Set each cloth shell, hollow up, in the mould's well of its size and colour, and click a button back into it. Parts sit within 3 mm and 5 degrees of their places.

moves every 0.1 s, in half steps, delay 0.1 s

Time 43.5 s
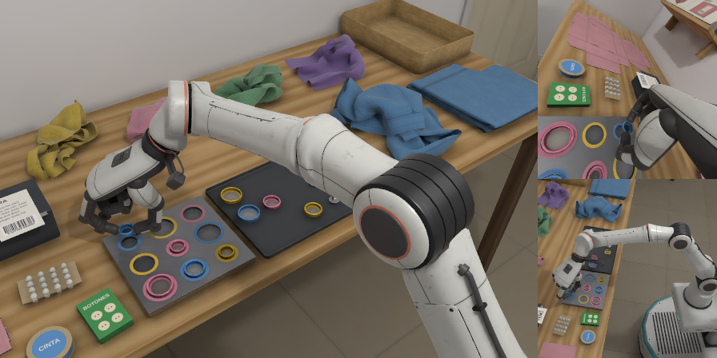C540 R434675417500600500400500496012t524543654i525588656m509564589r485561580l469559572e538593351

R502508499
R502518499
R502524499
R500520500
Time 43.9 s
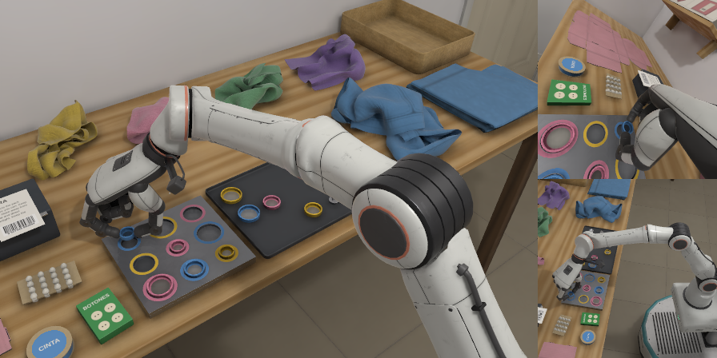C540 R434679417500600500400500496012t524543654i525588656m509564589r485561580l469559572e538594351

R500514500
R502510499
hold
hold
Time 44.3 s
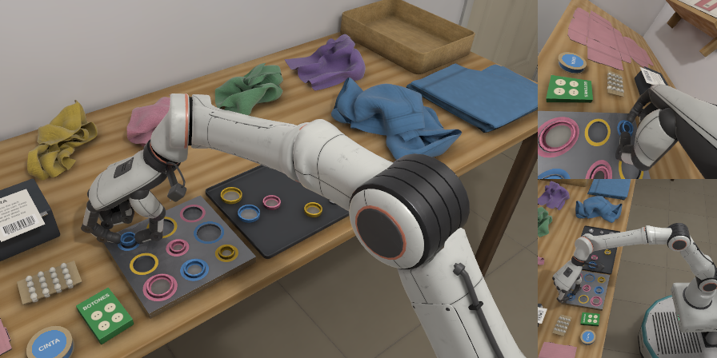C540 R434682417500600500400500496012t524543654i525588656m509564589r485561580l469559572e537594352

hold
R502500499t500502499i500498499
Rt499500500i500499500
R502498499t500499500i500501500
R503494500t500498500i500502500
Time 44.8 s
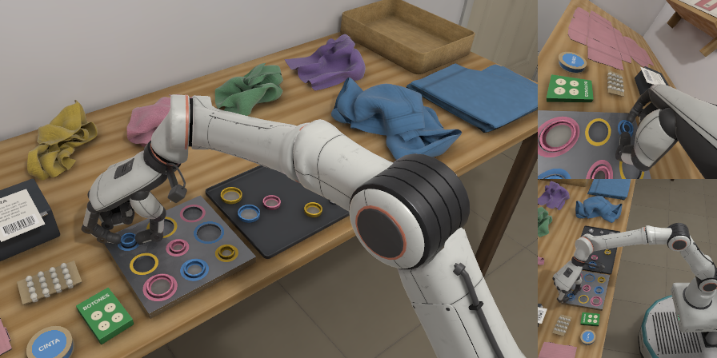C540 R434682417500600500400500496013t524542654i525588656m509564589r485561580l469559572e538594352

R503486500t500498500i499503500
R503476500t500497500i500503500
R514468502t500493500i499508500m500499506r500500504l501498503
R530464508t500495500m500499508r500499506l501497505
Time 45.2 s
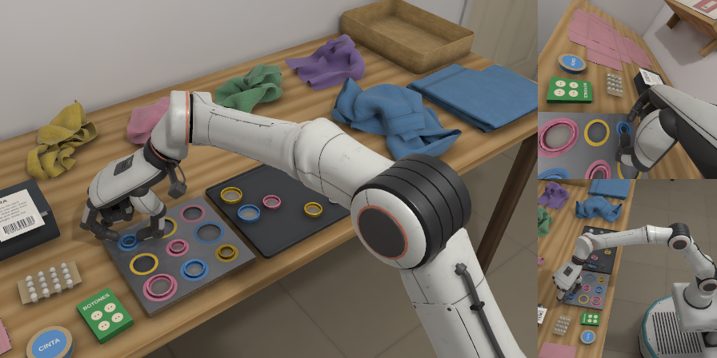C540 R434678417500600500400500496018t524539654i524593656m509564589r485561580l469559572e539593351

R556466516m500500508r501495507l501497508
R578476520m500500508r500498507
R595486526m500499507r500501505l500500504
R603490527m499499506r500501505l501500502
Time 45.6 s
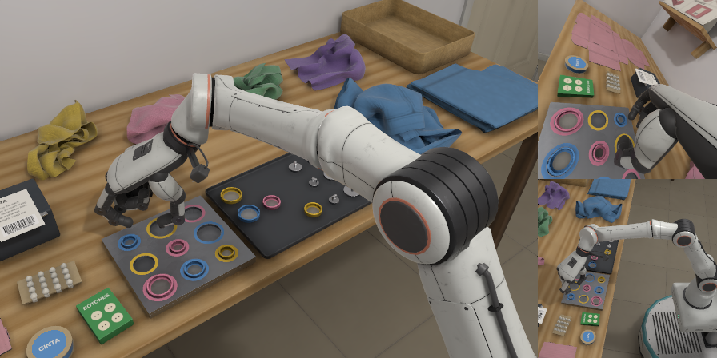C540 R447673421499600500400499496024t524535654i524599656m509563601r486557589l469556581e547588349

R605494530r500500503l501500503
R604496529m500500501
R607498529r500499501
R607498529r500499501
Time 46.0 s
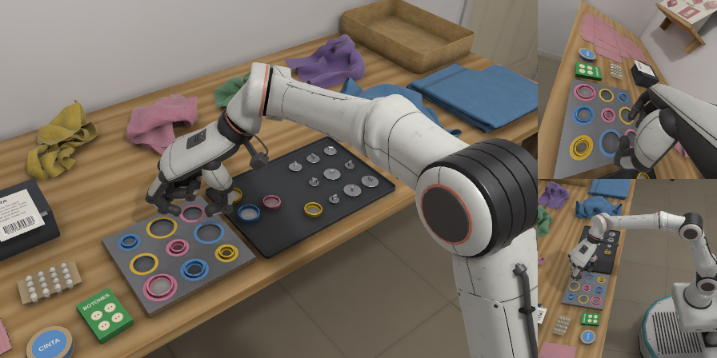C540 R470672428499600500400499496024t524535654i524599656m509562605r486558593l470556584e556584347

R605500530
R605500530
R604502529
R604504529
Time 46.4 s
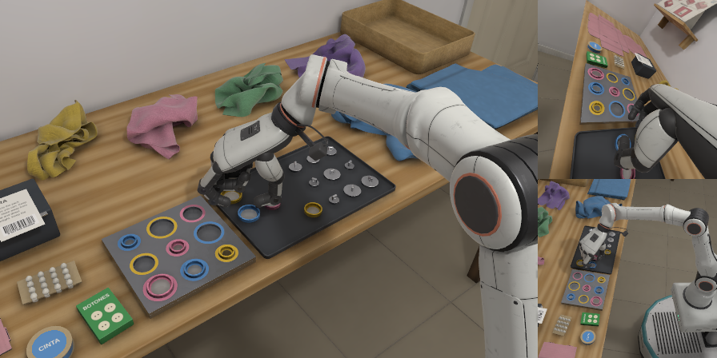C540 R492672434499600500400499496024t524535654i524599656m509562605r486557594l470556584e564583348

R604506529
R601506528
R583510524
R566514519
